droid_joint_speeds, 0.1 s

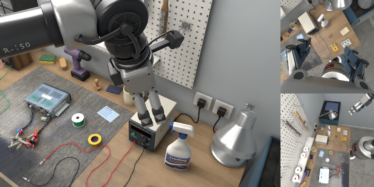R joints 35 -3 88 10 78 -171, 394 -205 605, 35 -4 -94, -67 -71 -22, 98. Torso joints 201. Camera 47 -393 998, 62 37 -69, 53 -84 3

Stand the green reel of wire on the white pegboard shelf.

[-0.70, -0.13, 0.59, -0.43, -0.77, 0.46, 0.22, 0.000]
